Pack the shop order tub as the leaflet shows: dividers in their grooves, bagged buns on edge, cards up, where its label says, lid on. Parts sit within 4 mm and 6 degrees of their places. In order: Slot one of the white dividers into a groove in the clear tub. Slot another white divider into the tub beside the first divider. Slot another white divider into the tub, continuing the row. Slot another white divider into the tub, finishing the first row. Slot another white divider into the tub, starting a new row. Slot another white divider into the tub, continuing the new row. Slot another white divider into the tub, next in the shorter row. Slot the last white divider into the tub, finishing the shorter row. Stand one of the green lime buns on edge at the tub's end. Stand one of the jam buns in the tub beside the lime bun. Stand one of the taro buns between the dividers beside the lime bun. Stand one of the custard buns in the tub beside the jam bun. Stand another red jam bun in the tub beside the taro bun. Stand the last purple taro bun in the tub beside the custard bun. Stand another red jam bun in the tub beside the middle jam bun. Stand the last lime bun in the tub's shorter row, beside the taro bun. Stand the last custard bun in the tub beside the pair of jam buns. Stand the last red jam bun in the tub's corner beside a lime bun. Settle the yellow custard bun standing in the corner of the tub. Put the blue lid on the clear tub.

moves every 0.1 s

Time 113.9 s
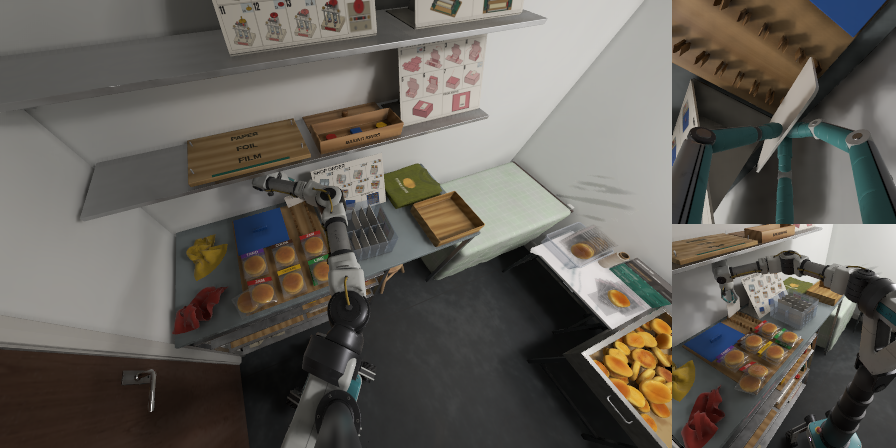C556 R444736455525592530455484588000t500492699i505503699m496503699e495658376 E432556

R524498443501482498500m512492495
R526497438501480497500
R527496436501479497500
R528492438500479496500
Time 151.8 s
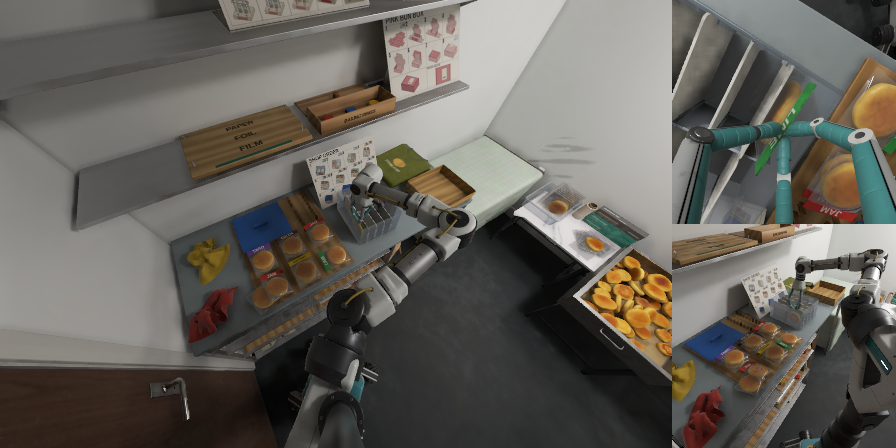C556 R528730408493600497411492456004t500491699i507504699m493504699e584637335 E432556

hold
R499499499
hold
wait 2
R499498499
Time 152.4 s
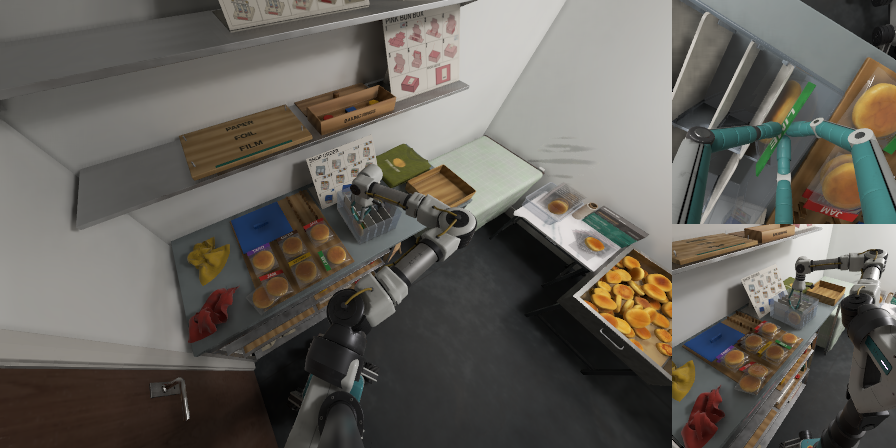C556 R528730408493600497411492456004t500491699i507504699m493504699e584637335 E432556

R500497499t500497500i503501500m497502500
R500495499t500494501i506503501m494504501
R500494499t500493501i507504501m493504501
R499491499t500496500e499503502
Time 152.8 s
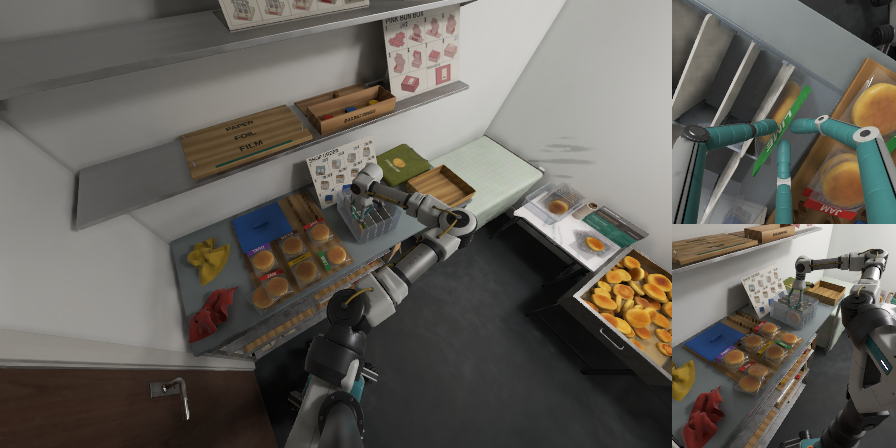C556 R528729408493600497411492456017t500484700i513507700m487507699e584637335 E432556

R499487499e499504502
R500483499
R500481499
R500485499
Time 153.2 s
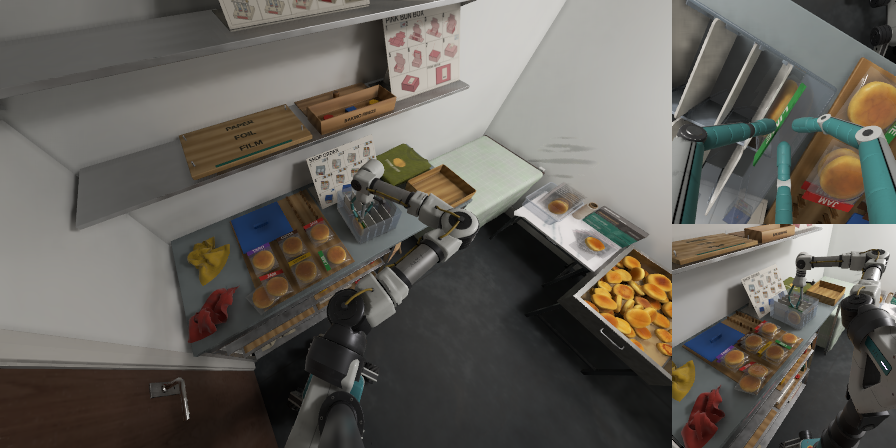C556 R528723408493600497411492456020t500484699i514508700m486508700e585637334 E432556

hold
hold
hold
R500506501499502500500
R500513502499503500500
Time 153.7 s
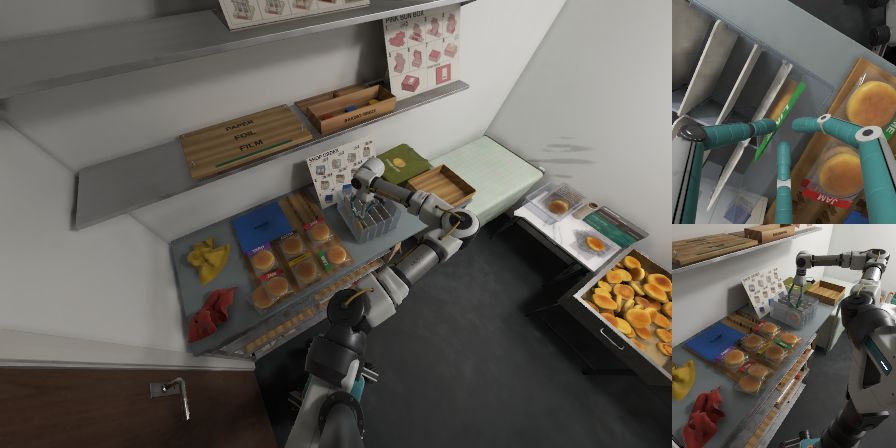C556 R528722408493600497410492456020t500484699i514508700m486508700e585636334 E432556

R500519502499503500500
R499519501
R500514499
hold
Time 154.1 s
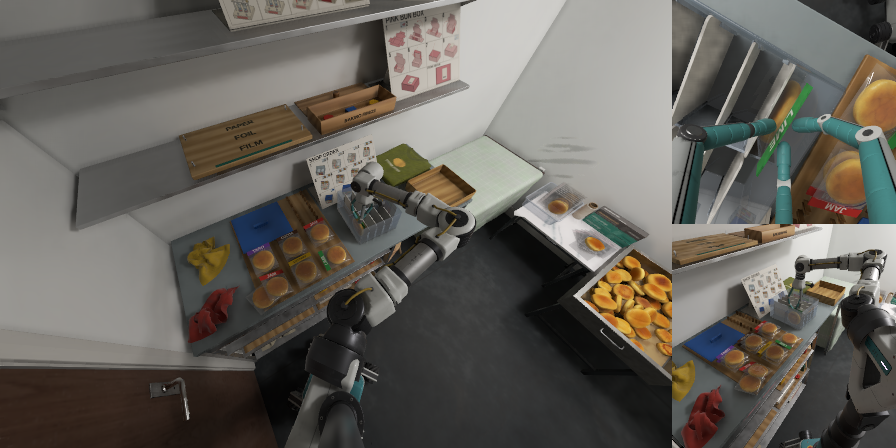C556 R528729409492600496409491459020t500484699i514508700m486508700e584637336 E432556

hold
R499499499
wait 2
Rt500505500i495497500m505497500
hold
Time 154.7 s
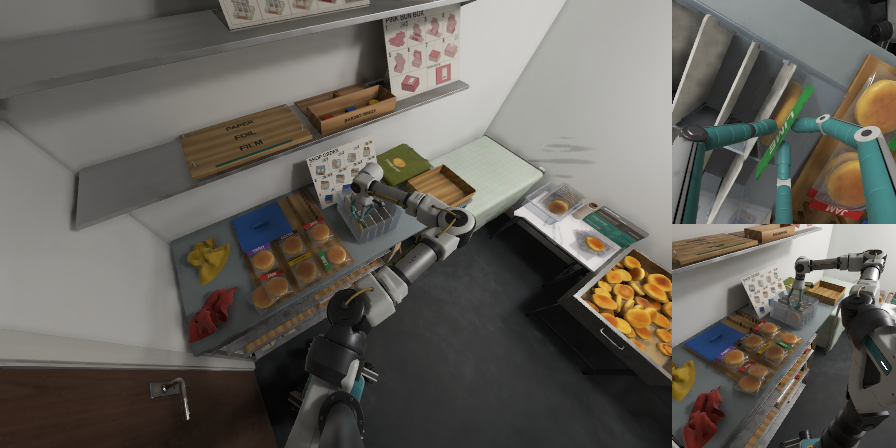C556 R528730409492600496409491459014t500487699i512507700m488507700e584637336 E432556

Rt500505500i495497500m505497500
Ri497498499m503498499
Rt500502500i497498499m503498499
hold
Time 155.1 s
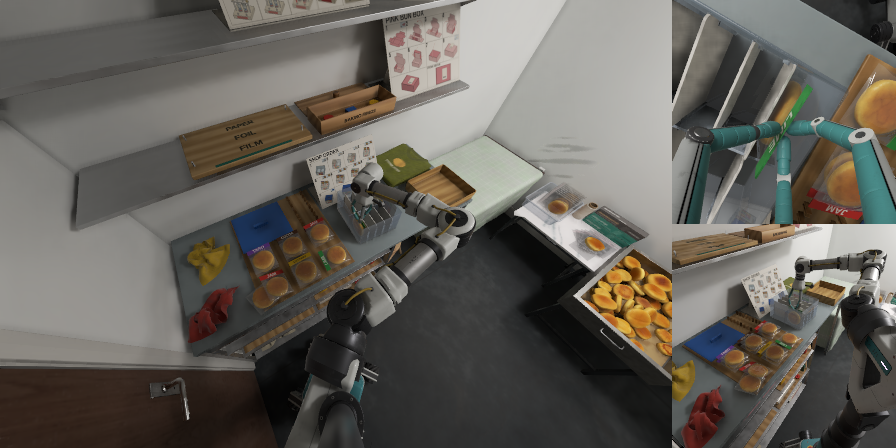C556 R528730409492600496409491459006t500490700i508504699m492504699e584637336 E432556

Rt500502499i497499499m502499499
Rt500502499i497499499m502499499
hold
hold
R499497499
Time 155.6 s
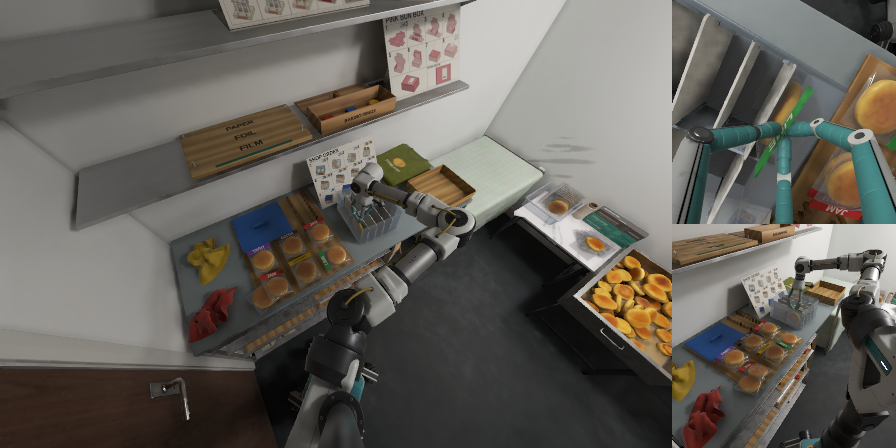C556 R528730409492600496409491459004t500491699i507505699m493504699e584637336 E432556

R499495499
R499494499
R499494498
R499495497500499500500m501499500
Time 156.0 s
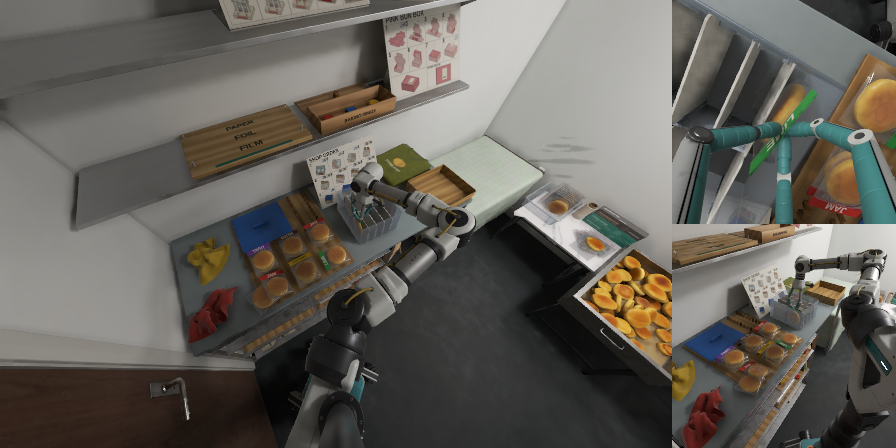C556 R528729409492600496409491459004t500491699i507505699m494504698e584637336 E432556

R498497496
R498499496500498500500
R497501496
R498502497
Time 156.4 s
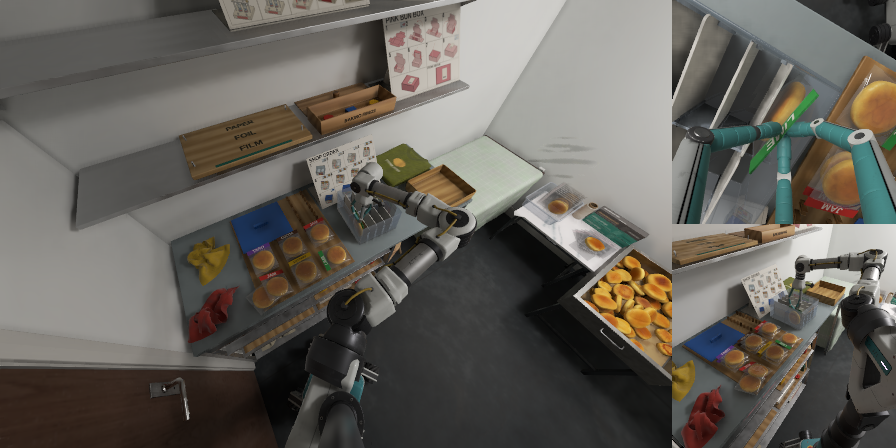C556 R527728408492600496410491457003t500491699i507505699m494504699e584637335 E432556

R498503497500499500500
R499503498
hold
hold
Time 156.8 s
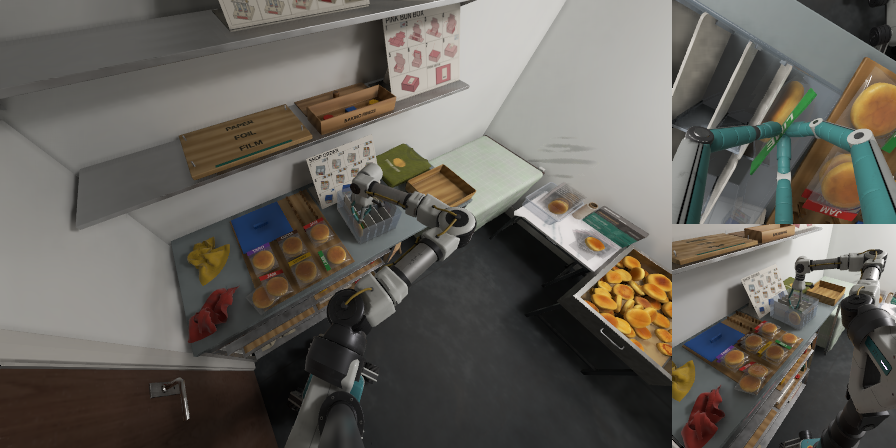C556 R527729408492600496410491457003t500490699i506504699m494503699e584637335 E432556

hold
hold
hold
R499498499i499499500
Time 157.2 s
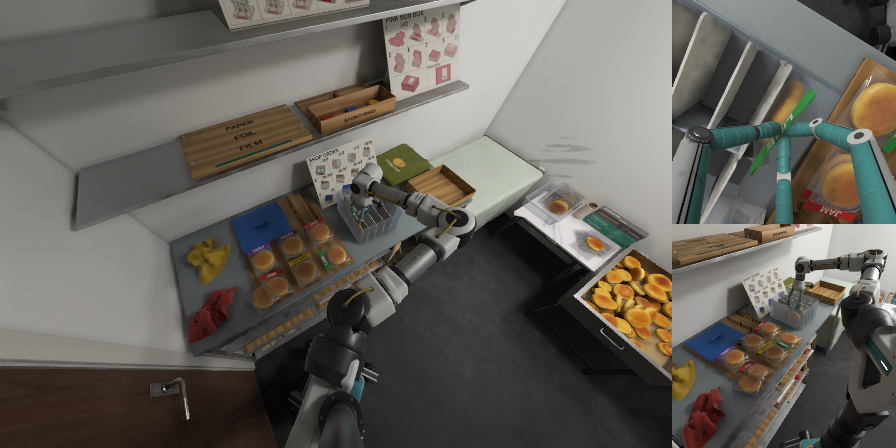C556 R527729408492600495410491457003t500490699i506504699m494503699e584637335 E432556

R499497499t500500499i501501500m499501500
R499496499t500496500i505503500m495503500
R499494499t500494501i507504501m492505501
R499491499i507504501m492505501
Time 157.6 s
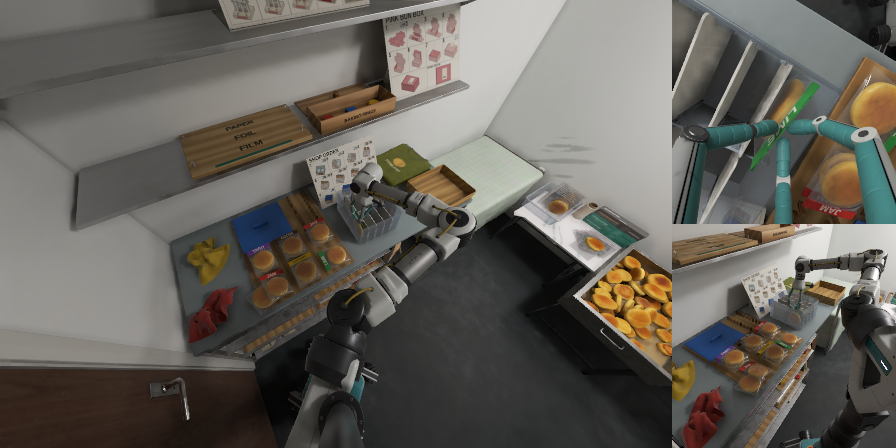C556 R527729408492600496410491457011t500486699i510505699m490505699e584637335 E432556

R499487499i506504501m494505501
R500482499t500499500m496504501
R500481499m497503501e500502501
R500485499i499500500m500500501
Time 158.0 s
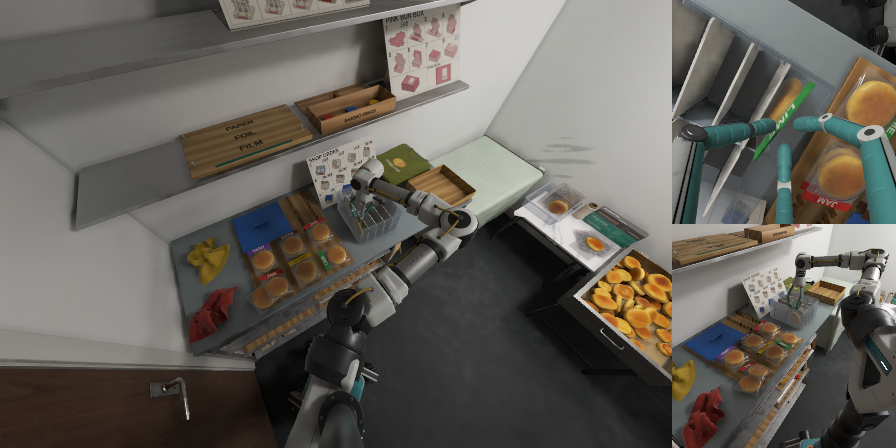C556 R527723408492600496410491457023t500484700i516509700m484510700e584636335 E432556

Rm501499500
hold
Rm501499499
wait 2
R500500498500504500500
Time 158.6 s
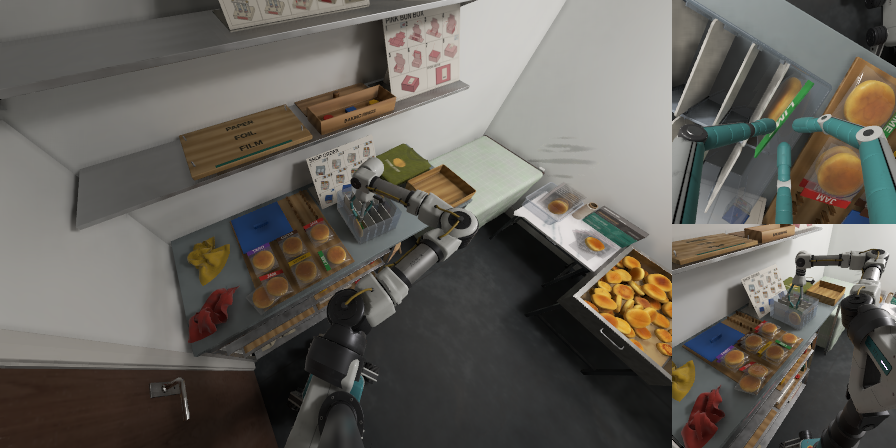C556 R527722408492600496410491457021t500484700i515509700m486508699e585637334 E432556

R501502497500507499500
R501506497500509499500
R501511497500509499500
R500516498
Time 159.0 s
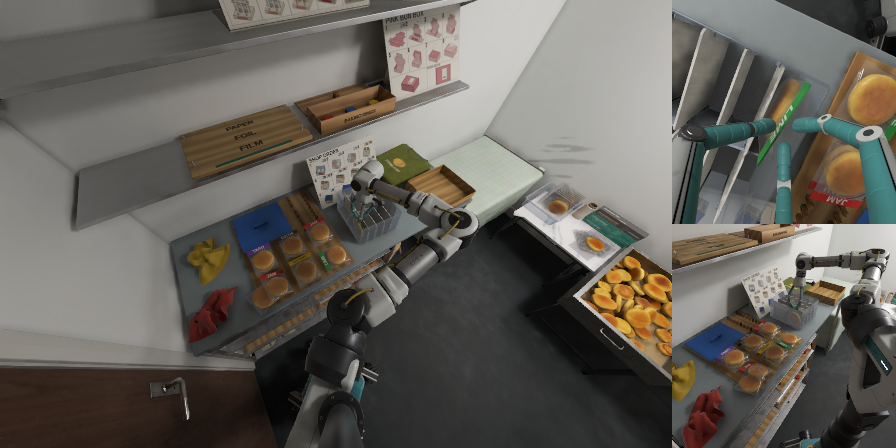C556 R528725407493600496406492466021t500484700i515509700m486508699e585636334 E432556

R499518498500503500500
R498514498
R498507498
hold
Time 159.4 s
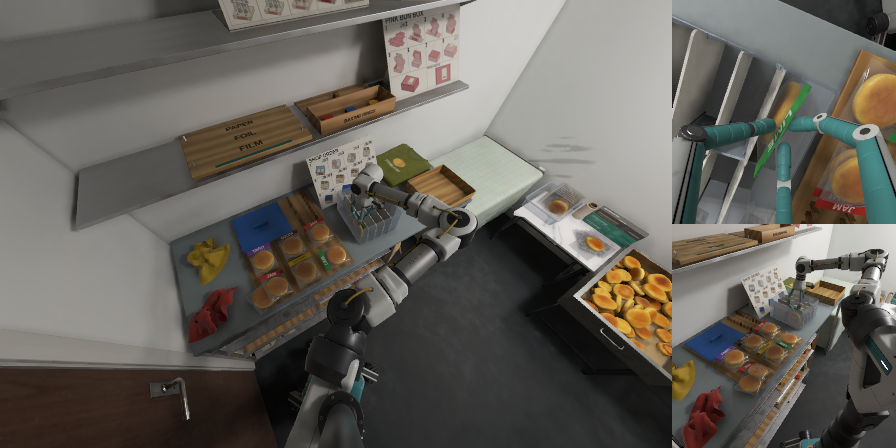C556 R528729407493600496406492467018t500484700i513504699m486508699e584637335 E432556

Ri502506501
Ri502507501
Ri502508501
Rt500506500i497502501m504498500
hold
Rt500506500i497501501m504498500
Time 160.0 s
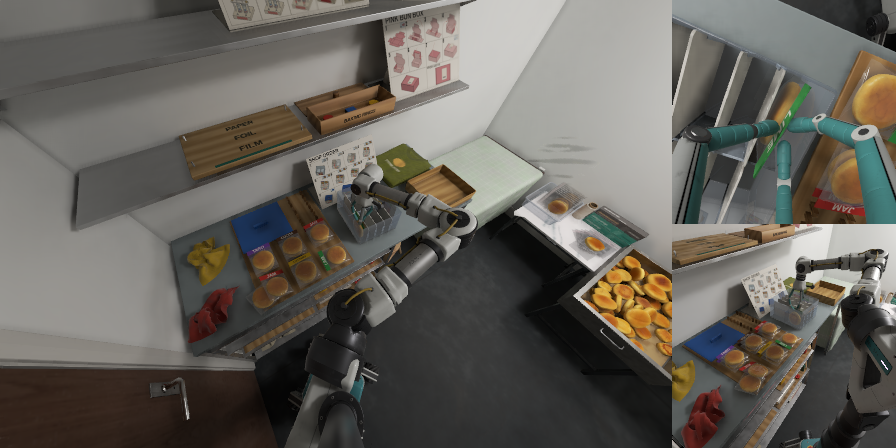C556 R528729407493600496406492467012t500488700i511503699m488507699e584637335 E432556

Ri497501501m504498500
Rt500503499i497502500
Rt500504498i496501499m502498499
Rt500504499m502498499
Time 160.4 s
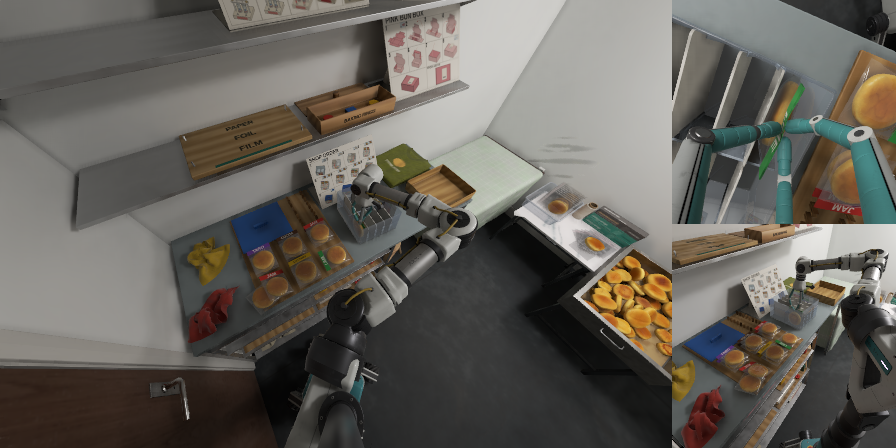C556 R528730407493600496406492467006t500490700i509502699m491506699e584637335 E432556

hold
R498498499
R498496499
R498494499
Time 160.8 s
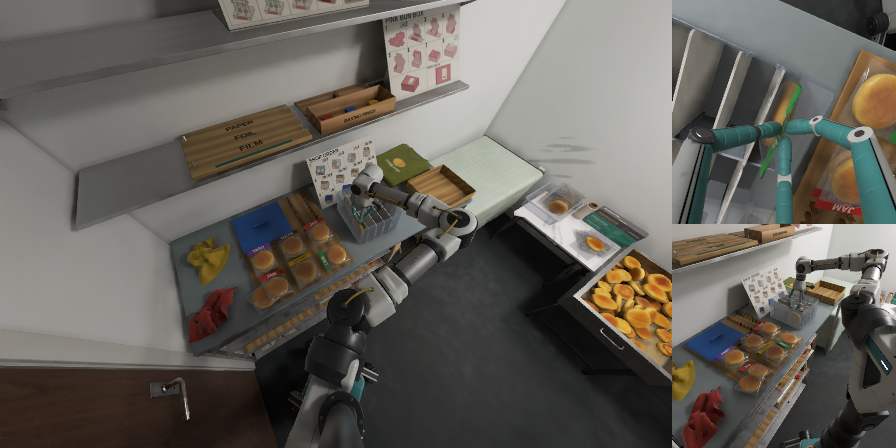C556 R528729407493600496406492467005t500491700i508502699m492505699e584637334 E432556

R498494499500499500500
R499495500501496500500
R499497502501492500500
R499498502501490500500t500503499
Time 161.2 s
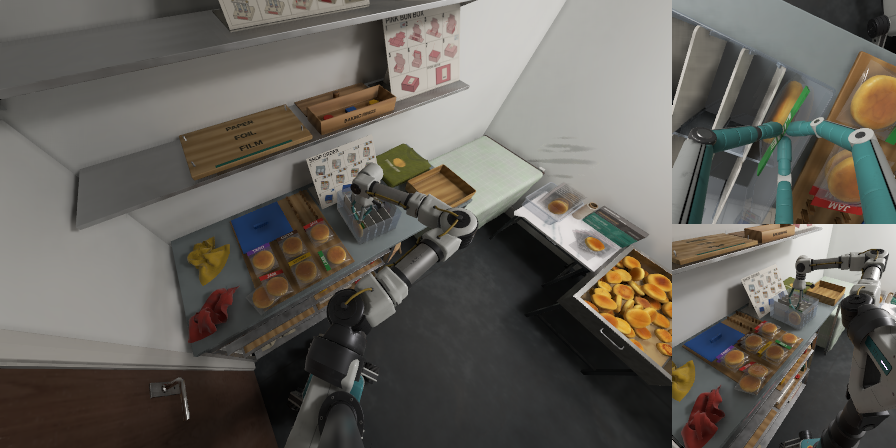C556 R528728407493600496407492463005t500491700i507504699m492505699e585637334 E432556

R499500502501491500500
R499502501501494500500
R500504500
R500503499
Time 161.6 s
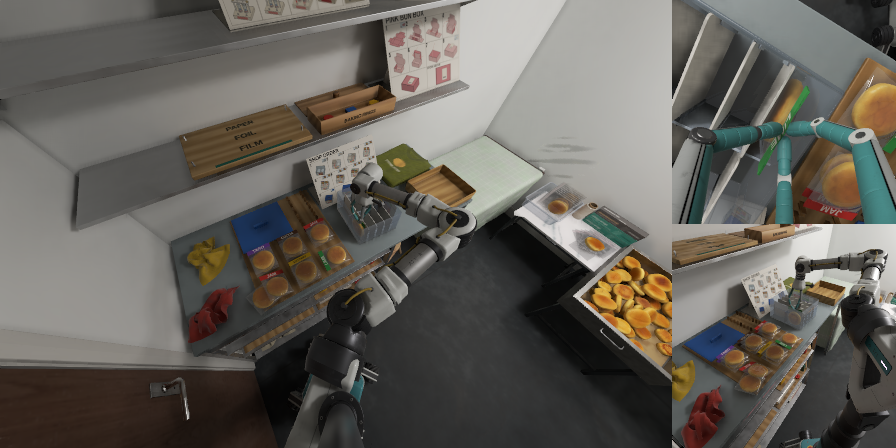C556 R528729408493600497411492456005t500491700i507505699m492505699e584637335 E432556

R500502499500499500500
R499500499
hold
hold
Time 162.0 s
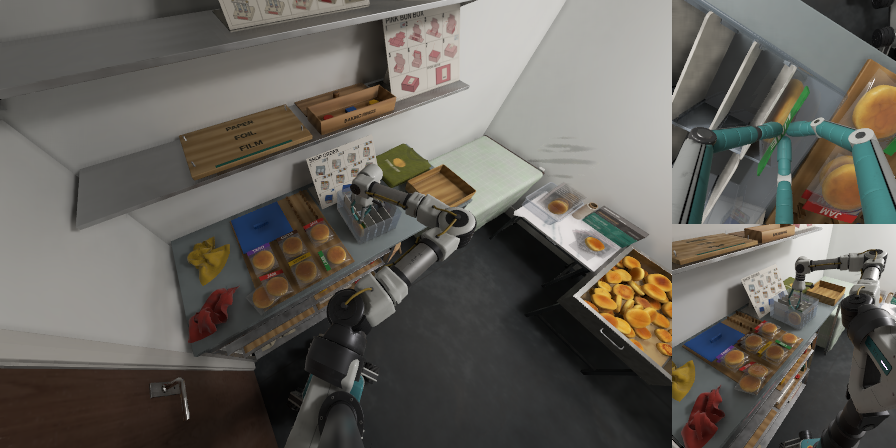C556 R528730408493600496411492455005t500492700i507505699m492505699e584637335 E432556

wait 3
R499498499
R499497499t500499499i501500500m498500500
R499495499t500494500i505503501m495502501
R500494499t500492500i506503501m494503501
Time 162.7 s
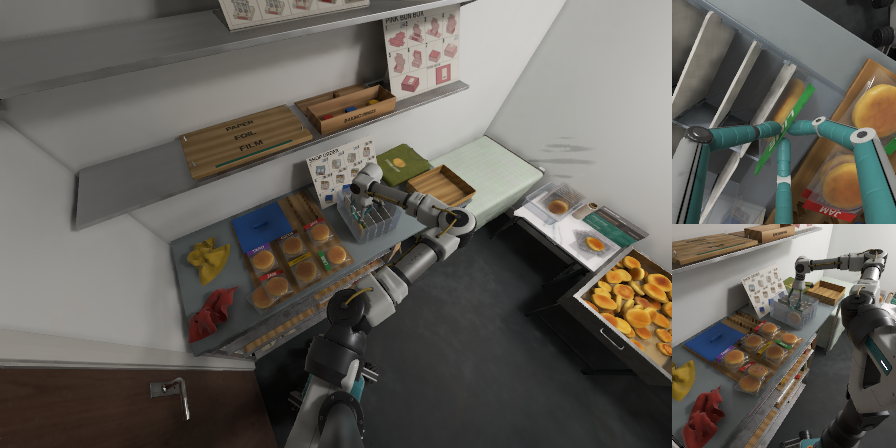C556 R528729408493600496411492455012t500488699i510506699m489506699e584637335 E432556

R500491499i505503500
R500487498
R500482499e500503501
R500481499
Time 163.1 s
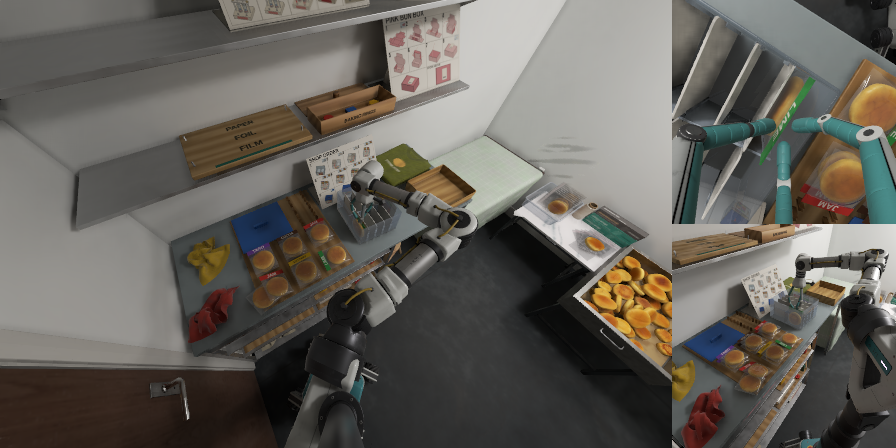C556 R528726408493600497411492455020t500483700i514508699m486508700e585637335 E432556

R500486499
R500492499
hold
hold
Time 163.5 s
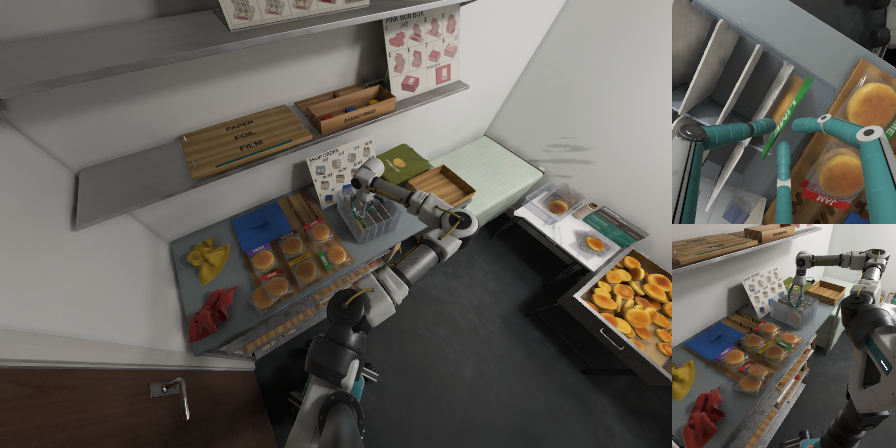C556 R528722408493600497411492455020t500483700i514508699m486508700e585637334 E432556

hold
hold
R500506495500501500500
R500513493500502501500
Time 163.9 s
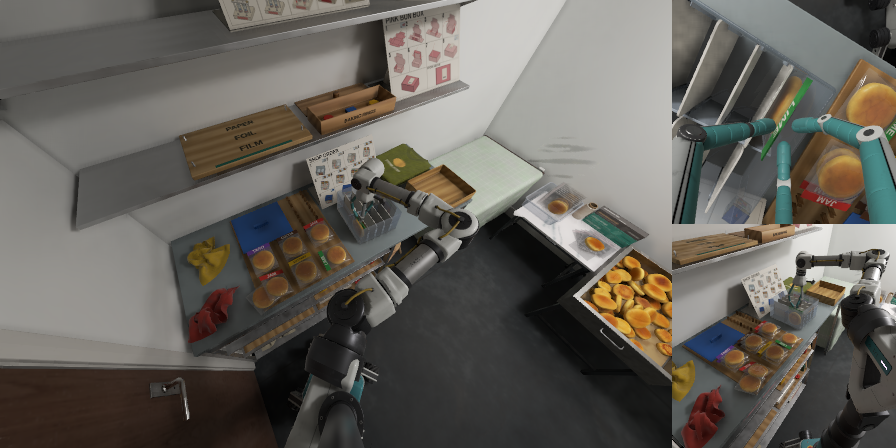C556 R528724408493600496411492455020t500483700i514508699m486508700e585637334 E432556

R500518493
R499519495
R499514497500500500500
hold
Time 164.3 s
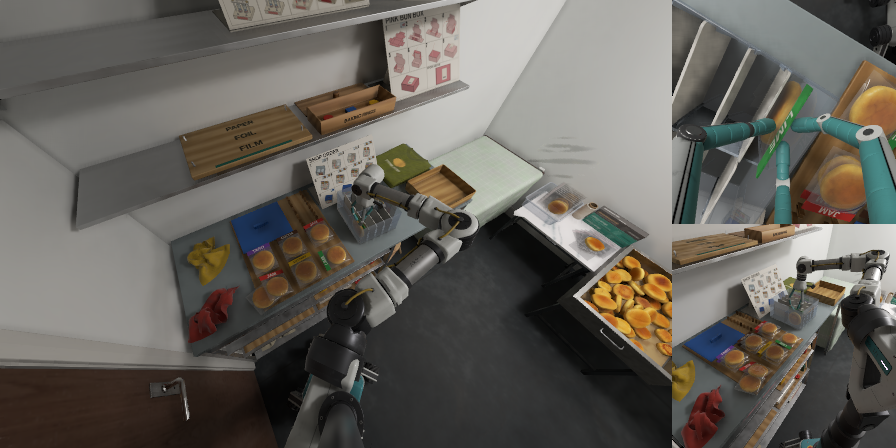C556 R528729407492600496410491456019t500483700i514507699m486507700e585637334 E432556

Ri500501501
Rm500502500
Ri501502501m500503500
hold
Rt500505500i495499500m505499500
R497499499
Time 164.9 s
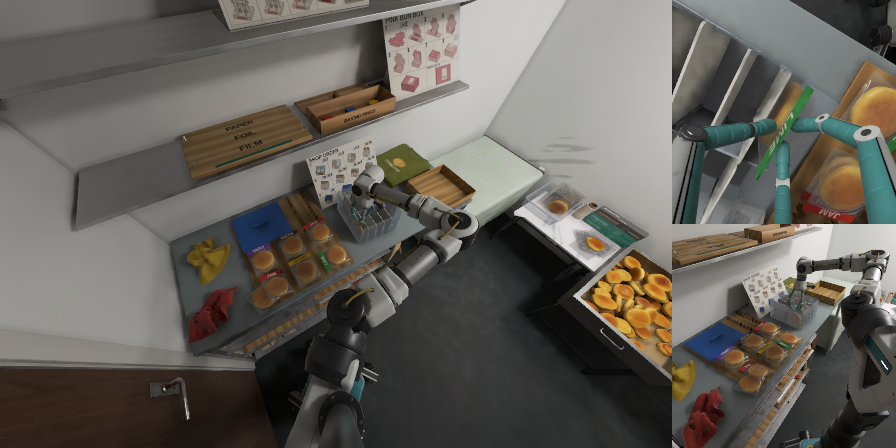C556 R528730406492600496410491456014t500486700i512506700m488506699e585637334 E432556

Rt500505500i495498500
Ri498500499m502500499
Rt500502499i497499499m503500499
Rt500502499i497499499
hold
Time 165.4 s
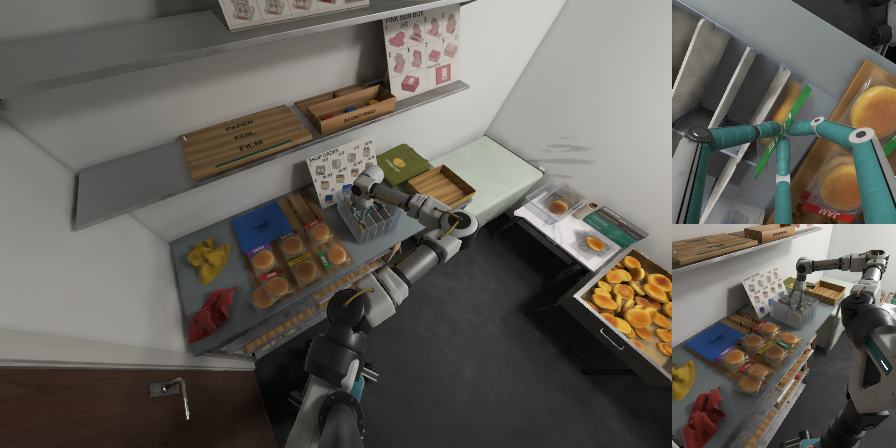C556 R528730406492600496410491456006t500490699i508504699m492504698e585637334 E432556

Rm502500500
R499497499
R499495499
R499494499
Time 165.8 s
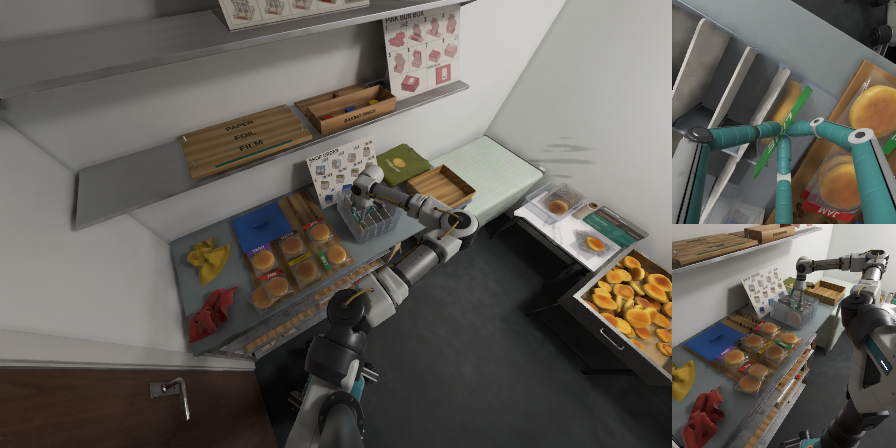C556 R528729407492600496411491456005t500490699i507504699m493504699e585637334 E432556

R499494499
R499495500
R498497502
R498499503
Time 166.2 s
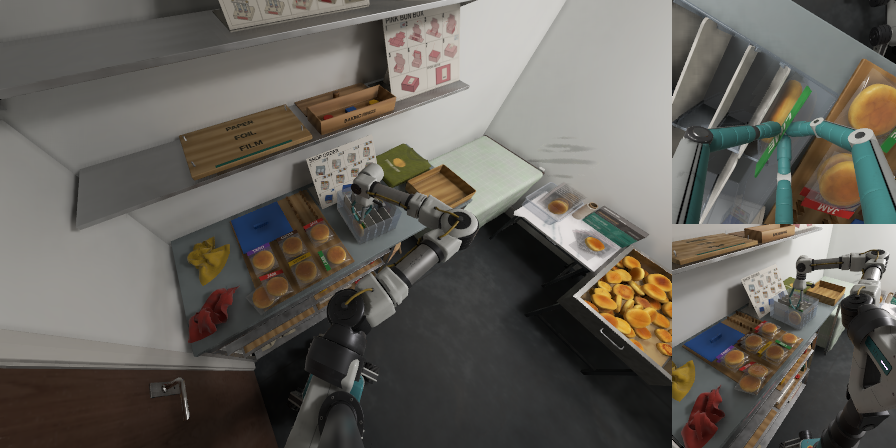C556 R528728407492600496411491456005t500490699i507504699m493504699e585637334 E432556

R498501503
R499502502
R499503500
R499503499
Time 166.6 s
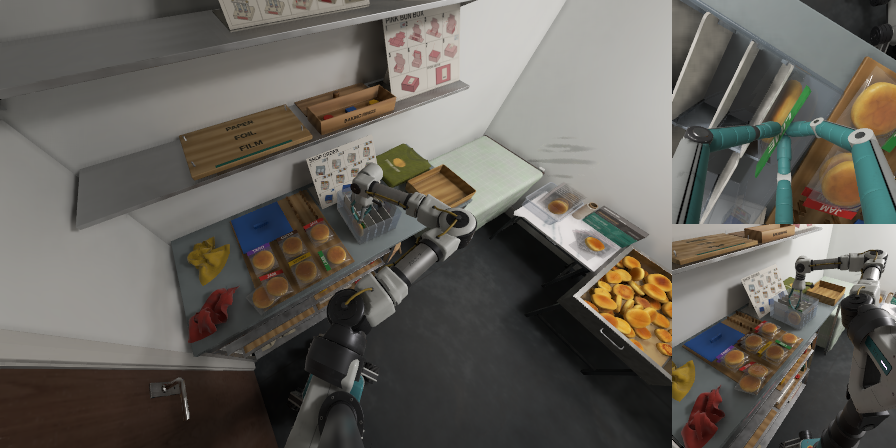C556 R527729408492600496411491456004t500490699i507504699m493504699e584637335 E432556

hold
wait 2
R499498499
R499497499t500499500i501501500m498501500
R499495499t500496501i505503501m495503501
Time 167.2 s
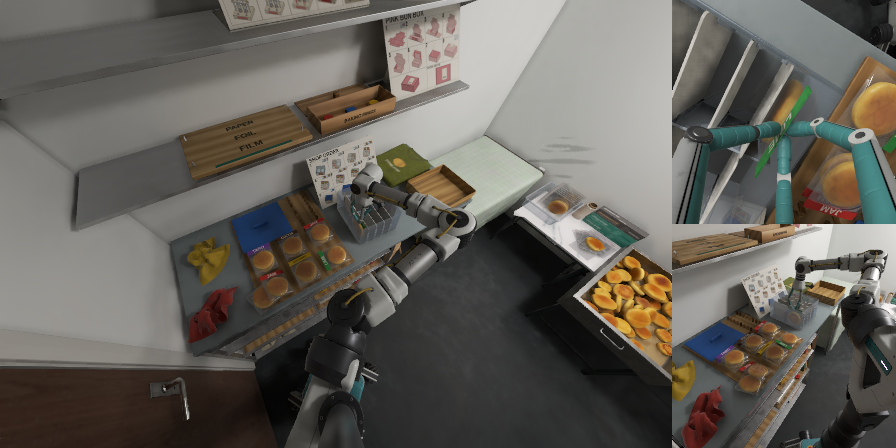C556 R527730408492600496411491456005t500490699i507504699m493504699e584638335 E432556

R500494499t500494501i507504501m493504501
R500491499m493504501
R500487499i504502501
R500483499i501501500
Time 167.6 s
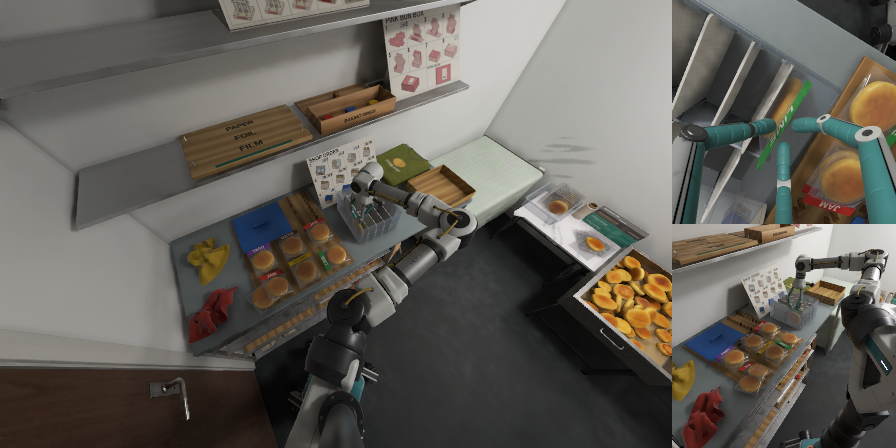C556 R528726408492600496411491456020t500484700i514508700m485508700e585637335 E432556

R500481499
R500485499m501500500
hold
hold
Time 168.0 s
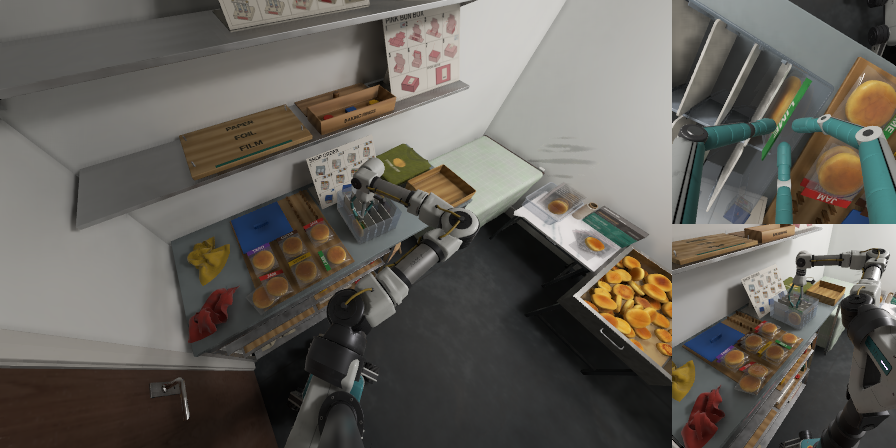C556 R528722408492600497410491456020t500484700i514508700m486509700e585636334 E432556

hold
hold
hold
R499506497
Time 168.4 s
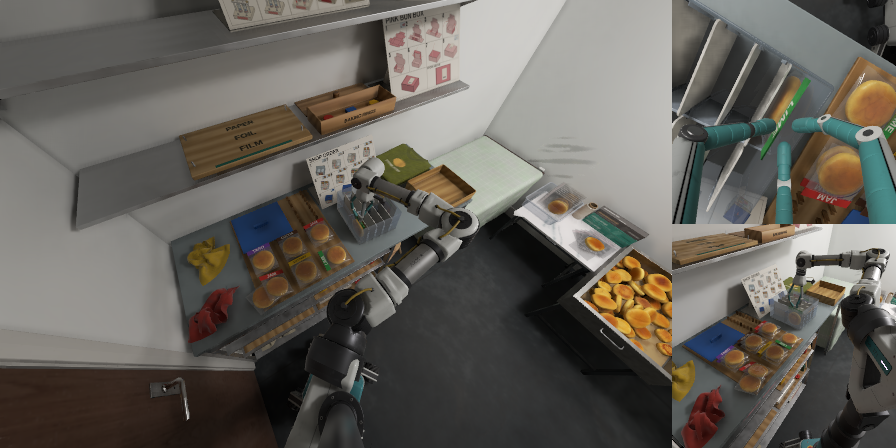C556 R528722408492600496411491456020t500484700i514508700m486508700e585636334 E432556

R499514495e498507505
R499519495
R499519496
R499513498
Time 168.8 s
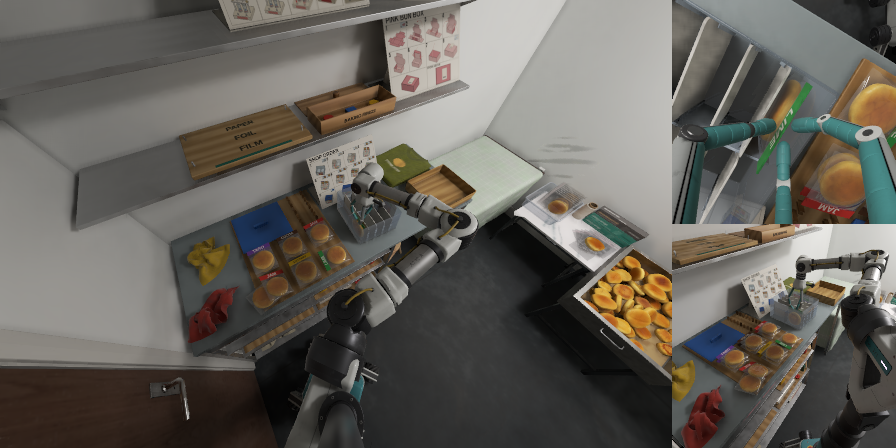C556 R528728407492600496411491456019t500484700i514508699m486507699e585637334 E432556

hold
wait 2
R497500498m499503500
Ri501503501m499504501
R497500498500500499500t500506499i496500500m504500500
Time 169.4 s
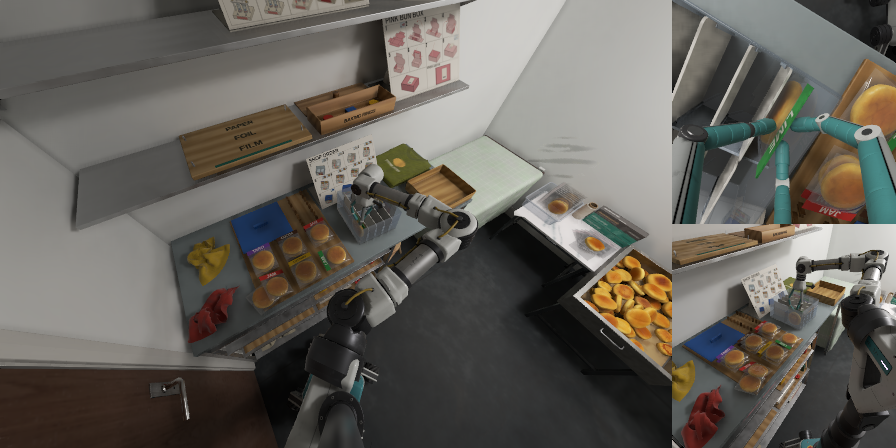C556 R528729407492600496410491456018t500484700i514506699m486506699e585638334 E432556

Ri496499500
Rt500506500i495499500m505499500
Rt500500501i499501500m501501500
Rt500502499i496500499m504500499
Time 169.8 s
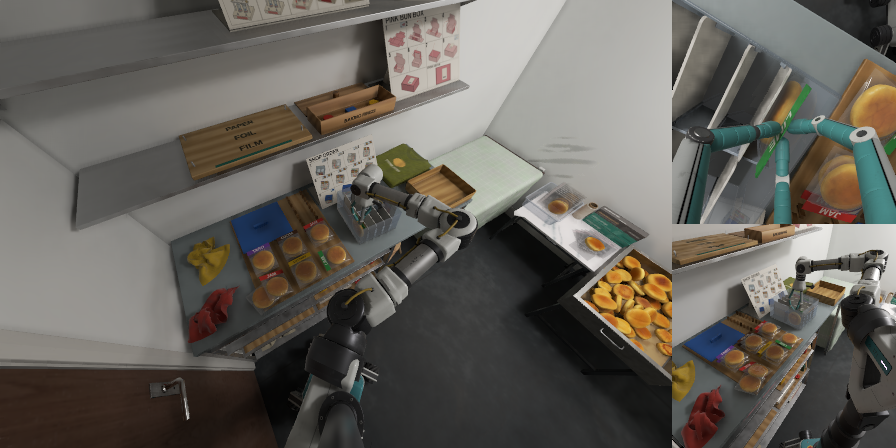C556 R528730407493600496410492456009t500490700i510504699m490504699e585637334 E432556

Rt500503499i496499499
Rm504500499
R499499499500500500500
hold
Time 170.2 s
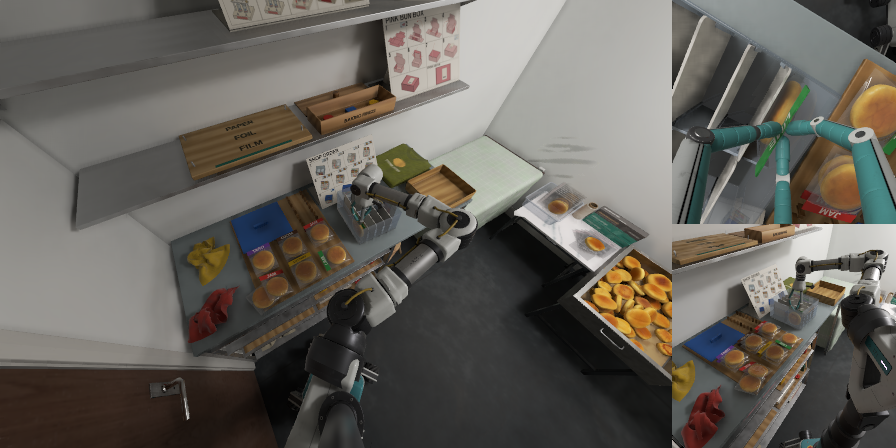C556 R527730407493600496410492456005t500490699i508504699m492503698e585637334 E432556

Rt500503499
R499497499
R499495499
R499493499
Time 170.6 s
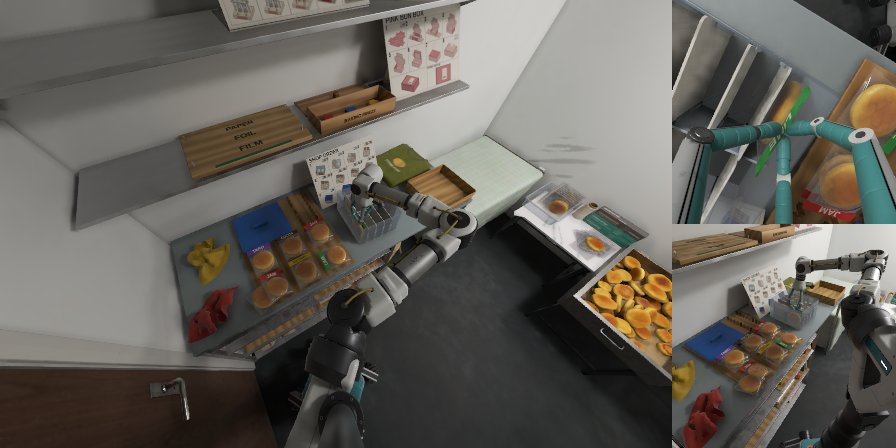C556 R527729407492600496410491456005t500491699i508504699m493504698e585637334 E432556

R499493499
R499494499
hold
hold
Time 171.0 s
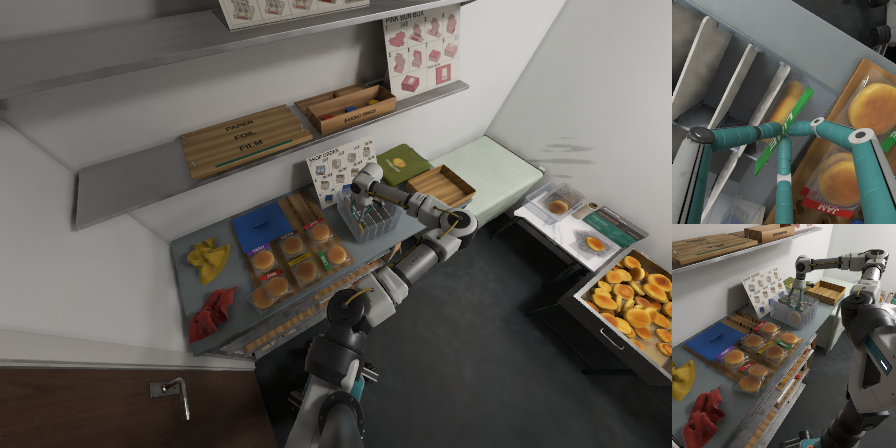C556 R527728407493600496410492456005t500491699i508504699m493504698e585637334 E432556

hold
hold
hold
R500496499
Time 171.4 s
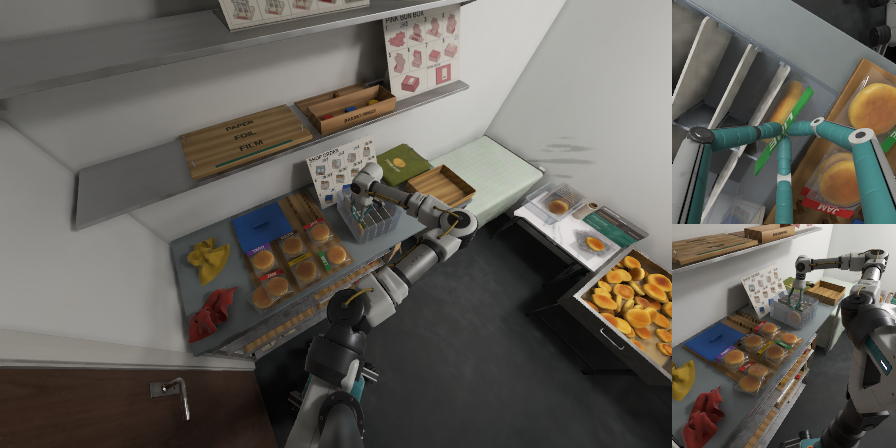C556 R527728407493600496410492456005t500491699i508504699m493504698e585637334 E432556

R500495499
R500495499
R499496500
hold
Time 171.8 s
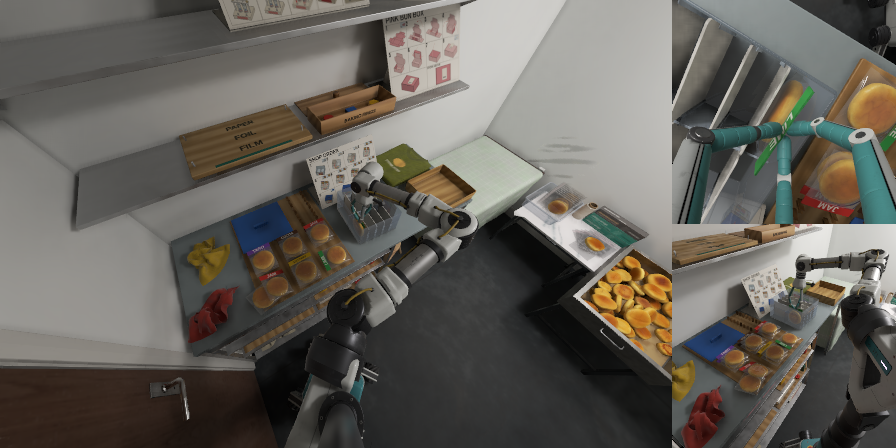C556 R528726407493600496410492456005t500491699i508504699m493504698e585637334 E432556

R499497501
R499498500
R499498500
R499499500
R499499501
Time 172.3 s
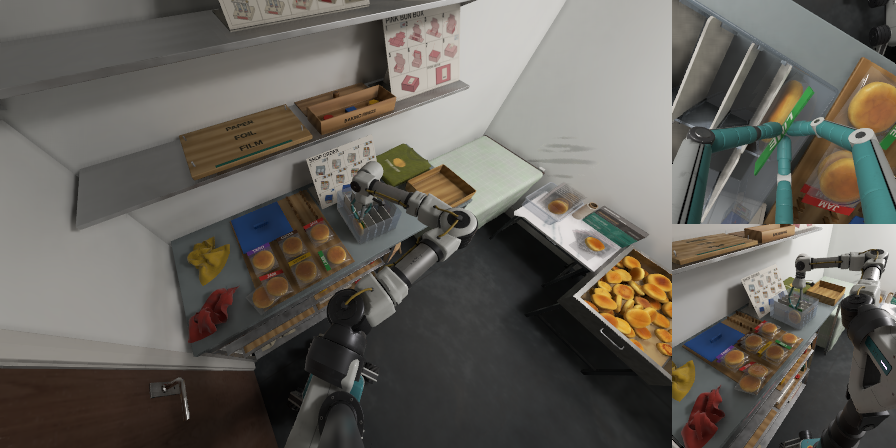C556 R527726408493600496410492456005t500491699i508504699m493504698e584637335 E432556

hold
hold
hold
hold
